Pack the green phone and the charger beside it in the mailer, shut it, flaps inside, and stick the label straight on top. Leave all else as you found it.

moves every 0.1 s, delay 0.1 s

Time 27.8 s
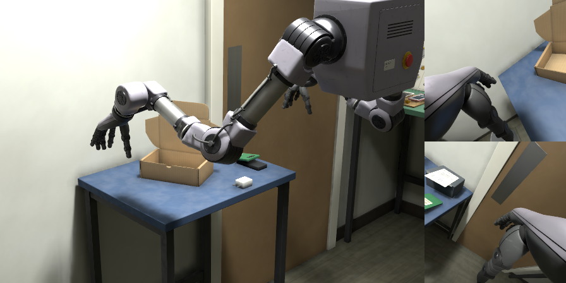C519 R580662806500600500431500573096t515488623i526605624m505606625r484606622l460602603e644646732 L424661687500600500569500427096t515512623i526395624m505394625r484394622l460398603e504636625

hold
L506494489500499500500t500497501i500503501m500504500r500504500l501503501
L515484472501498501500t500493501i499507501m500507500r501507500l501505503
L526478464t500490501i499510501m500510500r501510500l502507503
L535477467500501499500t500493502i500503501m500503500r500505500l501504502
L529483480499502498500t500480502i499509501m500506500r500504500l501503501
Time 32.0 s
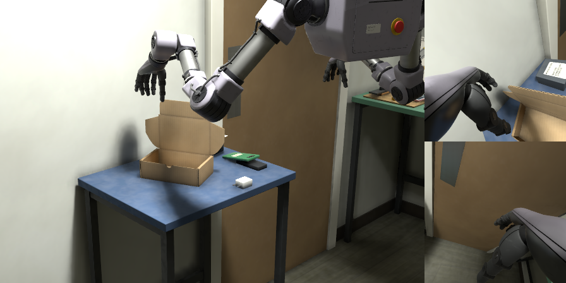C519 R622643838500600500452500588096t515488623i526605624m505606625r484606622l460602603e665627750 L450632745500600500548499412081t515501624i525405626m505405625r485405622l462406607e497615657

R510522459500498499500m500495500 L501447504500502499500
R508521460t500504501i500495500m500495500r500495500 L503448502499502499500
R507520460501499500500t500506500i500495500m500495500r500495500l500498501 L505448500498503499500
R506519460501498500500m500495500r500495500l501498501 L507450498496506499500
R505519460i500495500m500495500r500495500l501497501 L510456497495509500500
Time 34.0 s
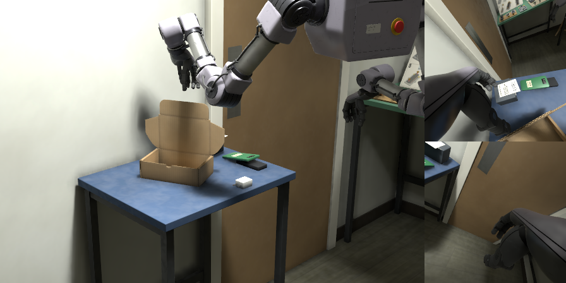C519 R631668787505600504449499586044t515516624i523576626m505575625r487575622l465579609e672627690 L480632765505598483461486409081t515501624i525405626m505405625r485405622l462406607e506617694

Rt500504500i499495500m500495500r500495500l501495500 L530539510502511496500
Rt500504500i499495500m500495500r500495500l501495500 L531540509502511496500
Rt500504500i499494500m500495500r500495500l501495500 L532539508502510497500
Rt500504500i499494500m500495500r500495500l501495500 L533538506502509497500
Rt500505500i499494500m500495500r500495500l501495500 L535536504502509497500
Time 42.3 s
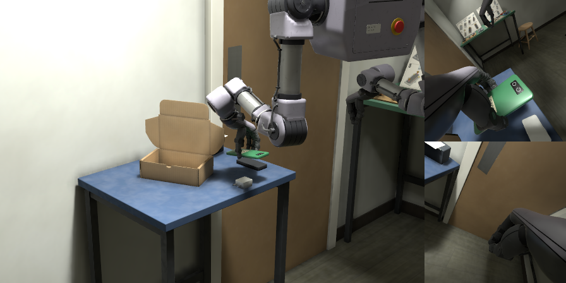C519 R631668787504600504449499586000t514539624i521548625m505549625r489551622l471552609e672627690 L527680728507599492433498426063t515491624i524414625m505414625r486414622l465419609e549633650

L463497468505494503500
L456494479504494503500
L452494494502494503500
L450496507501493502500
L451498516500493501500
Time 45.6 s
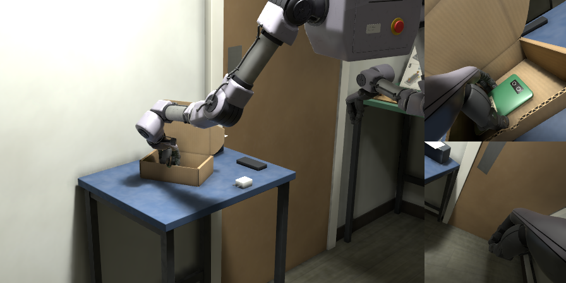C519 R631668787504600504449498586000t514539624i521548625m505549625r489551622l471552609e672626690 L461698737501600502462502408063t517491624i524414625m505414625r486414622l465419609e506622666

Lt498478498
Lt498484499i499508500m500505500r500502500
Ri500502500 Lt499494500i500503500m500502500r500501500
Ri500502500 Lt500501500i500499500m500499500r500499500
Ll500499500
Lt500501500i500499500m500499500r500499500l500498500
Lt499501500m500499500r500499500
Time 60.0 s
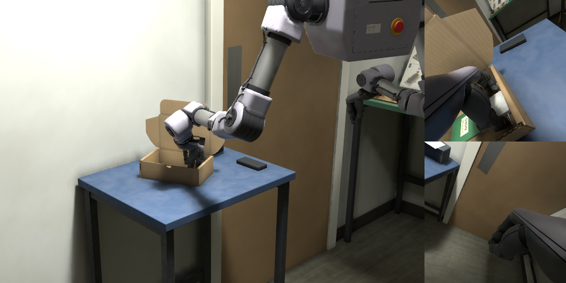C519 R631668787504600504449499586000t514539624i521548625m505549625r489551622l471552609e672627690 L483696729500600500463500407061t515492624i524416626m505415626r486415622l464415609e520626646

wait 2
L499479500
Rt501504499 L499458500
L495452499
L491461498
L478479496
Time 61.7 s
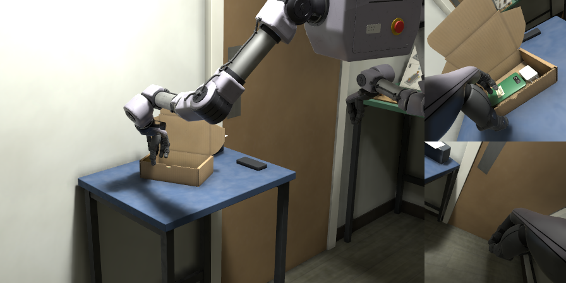C519 R632668787504600504449499586000t514539624i521548625m505549625r489551622l471552609e672627690 L453682723500600500464500407061t515491624i524415626m505415626r486415622l464415609e497613647

hold
hold
L500509500t500496500i500503500m500504499r500503500l501503500
L500517500t500494500i500504500m500505499r500505500l501505500
L501521500i500504500m500505500
L501519500t500495500i500505500m500505500r500505500l501504500
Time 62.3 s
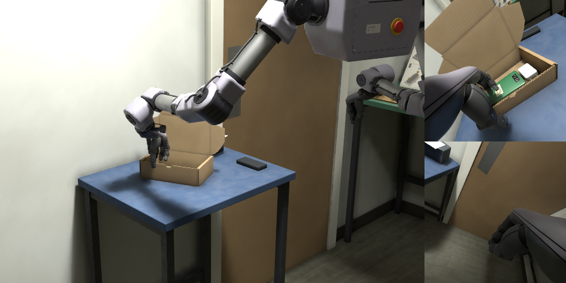C519 R631668787504600504449499586000t514539624i521548625m505549625r489551622l471552609e672627690 L453685723500600500464500407055t515488624i524418626m505418625r486418622l465418610e498615649

L500512500t500496500i500505500m500505500r500505500l501504500
Lt500496500i500505500m500505500r500505500l501504500
Lt500496500i499505500m500505500r500505500l501504500
Lt500496500i499506500m500505500r500505500l501504500
Lt500496500i499506500m500505500r500505500l501504500
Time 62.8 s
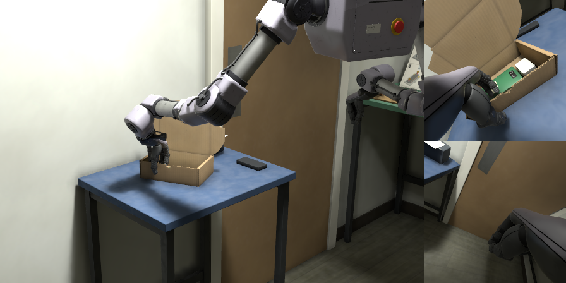C519 R631668787504600504449499586000t514539624i521548625m505549625r489551622l471552609e672627690 L453690723500600500464500407042t515482624i523425626m505426625r487425622l466424609e500616652

Ri500503500 Lt500496500i499506500m500505500r500505500l501504500
Lt500496500i499506500m500505500r500505500l501504500
Lt500496500i499506500m500505500r500505500l501505500
Lt500496500i499506500m500505500r500505500l501505500
Lt500496500i499506500m500505500r500505500l501505500
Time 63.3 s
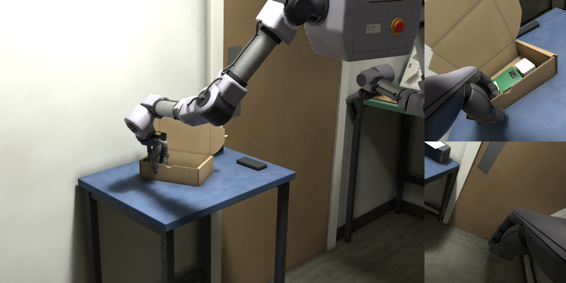C519 R631668787504600504449499586000t514539624i521549625m505549625r489551622l471552609e672627690 L453690723500600500464500407027t515476624i522434626m505434625r487433622l467431610e500616652

Lt500496500i499506500m500505500r500505500l501505500
Ri500502500 Lt500495500i499507500m500505500r500505500l501506500
Lt500495500i499507499m500505500r500506500l501505500
Lt500495500i499507499m500505500r500506500l501506500
Lt500495500m500505500r501506500l501506500
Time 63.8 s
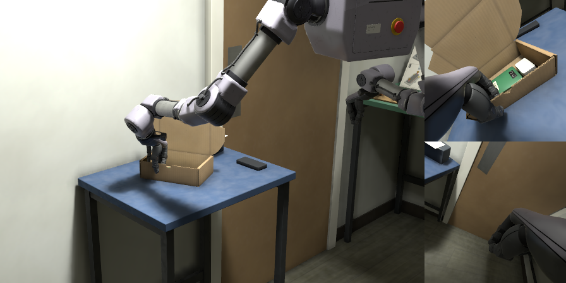C519 R631668787504600504449499586000t514539624i521548625m505549625r489551622l471552609e672627690 L453690723500600500464500407012t515470624i521444626m505441625r488441622l469439610e500616652

Lt500495500i500503500m500505500r501506500l501506500
L501500499500499500500t500495500i500499500m500505500l501505500
L504501496500497500500t500495500i500499500
L508501492500493500500t500498500i500501500m500501500l500502500
L513501489500489500500t501492497i500506498m500502498r500503499l501505500
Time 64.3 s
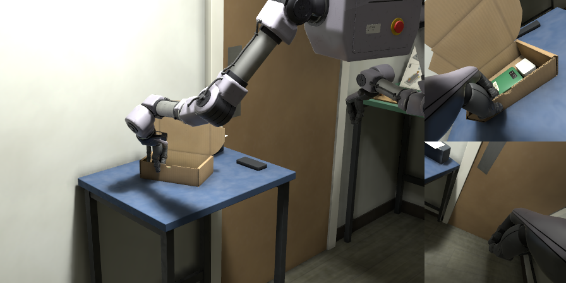C519 R631668787504600504449498586000t514539624i521548625m505549625r489551622l471552609e672627690 L454690723500600500466500406001t515464625i521447625m505448626r489448622l471447610e500616651

L516501487500485500500t502484493i499510496m500504497r500504498
L518501486500484500500t503477490i499512495m500506496r500505498l500504499
L519500485500483500500l500503499
L520500486500483499500r500503499l500502499
L519500486501483500500i499512495m500505498l500501500
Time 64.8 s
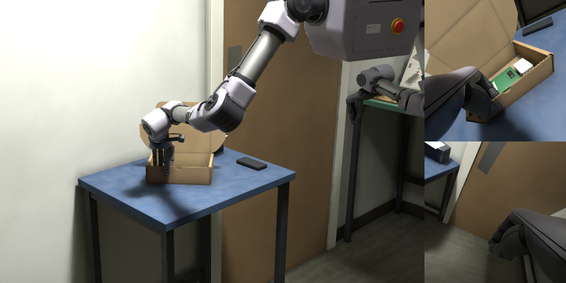C519 R631668787504600504449499586000t514539624i521548625m505549625r489551622l471552609e672627690 L462691716500600499491499400000t515462624i521449625m505449624r489450622l472451609e506615634

Ri500503500 L519500486501483500500l499501500
L519500486500483500500l499501500
L518500487500484500500
L515500489500486500500
Ri500502500 L510500492500490500500
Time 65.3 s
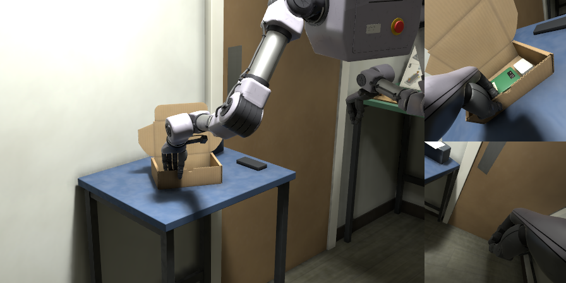C519 R631668787504600504449499586000t514539624i521549625m505549625r489551622l471552609e672627690 L472691709500600500522500402000t515462624i521449625m505449625r489450622l472451610e517614621

L506499495500494500500l499501499
L503499498500497500500l499501499
Ll499501499
Ll498500500
L499500500l498500500
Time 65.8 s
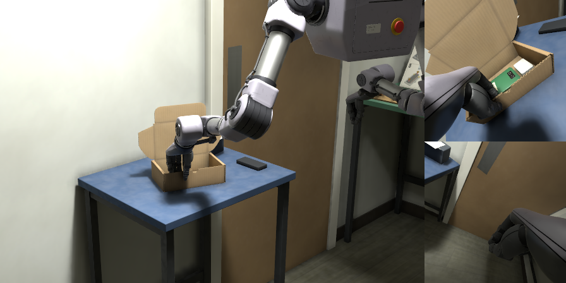C519 R631668787504600504449499586000t514539624i521548625m505549625r489551622l471552609e672627690 L475690706500600500532500405000t515462624i521449625m505449625r489450622l471451609e522614618

Ll498500500
hold
L499500500
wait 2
Ri500503500 Lt502483493i499509496m500504498
Lt501493498i500504499m500501500r500501500
Lt500501500i500499500m500499500r500499500
Ll500499500
Li500499500m500499500r500499500l500498500
Ri500502500 Lt500500499i500499500m500499500r500499500
Lt500502500i500497500m500497500r500497500l499497500
Lt500506500i501492500m500492500r499492500l499495500
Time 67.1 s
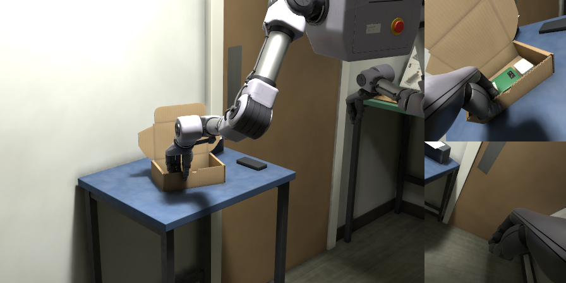C519 R631668787504600504449499586000t514539624i521549625m505549625r489551622l471552609e672627690 L475691706500600500532500405002t515464624i521447626m505447625r489448622l471449609e522614618

Lt500508500i501490500m500490500r499492499l498492500
Lt500505500r499492500l498489500
Lt500501500r499494500
hold
hold
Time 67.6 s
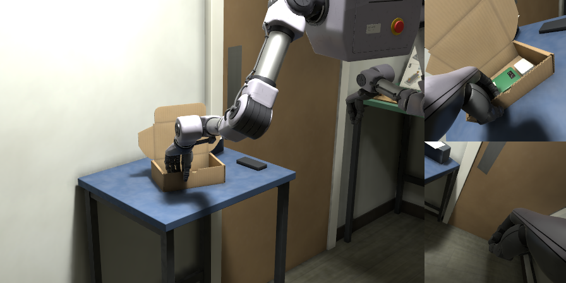C519 R631668787504600504449499586000t514539624i521548625m505549625r489551622l471552609e672627690 L475690706500600500532500405019t515471624i522437625m505437625r488438622l469437609e522614618

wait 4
L501500500
hold
Ri500503500
hold
L500499500
L500490500
L499480500
Ri500502500 L499474500
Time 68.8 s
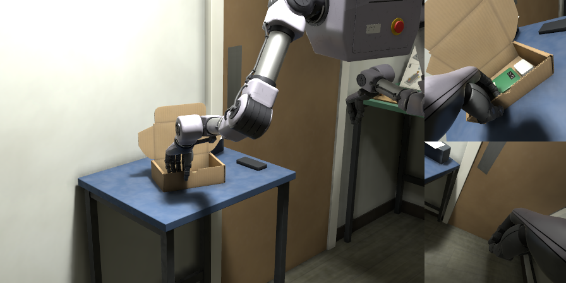C519 R632668787504600504449499586000t514539624i521549625m505549625r489551622l471552609e672627690 L475689706500600500532500405018t515470624i522437626m505437625r488436622l468436609e521614617

L499474501
L496478508502500501500
L491483517504500502500
L489484522505500502500
L489484522505500503500
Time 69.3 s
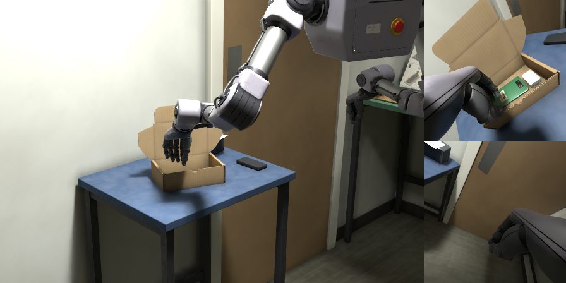C519 R631668787504600504449499586000t514539624i521548625m505549625r489551622l471552609e672627690 L473677709498600502532503405018t515470624i522437626m505437625r488436622l468436609e514607614

L492490513504500502500
hold
L500500501
hold
hold
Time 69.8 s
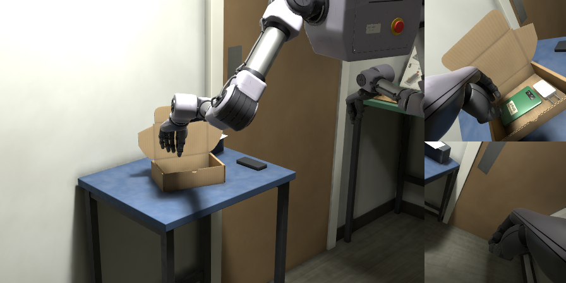C519 R631668787504600504449499586000t514539624i521548625m505549625r489551622l471552609e672627690 L470672716496600508532508406018t515470624i522437626m505437625r488436622l468436609e512608617

B500504499
B501512498
B501522496
B501532495
Ri500503500 B502540493
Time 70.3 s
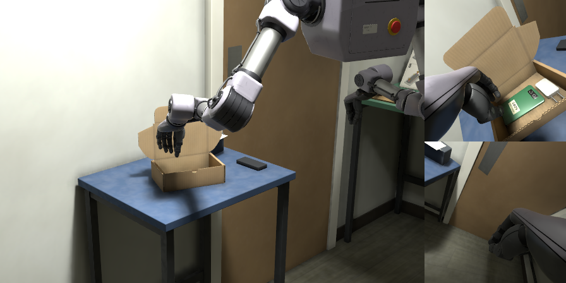C519 R629668786505600504449499586000t514539624i521548625m505549625r489551622l471552609e668627687 L468673715496600508531509405018t515470624i522437626m505437625r488436622l468436609e508609616

B503548492
B503554491
B503560490
B503564489
Ri500502500 L500500500 B504568488
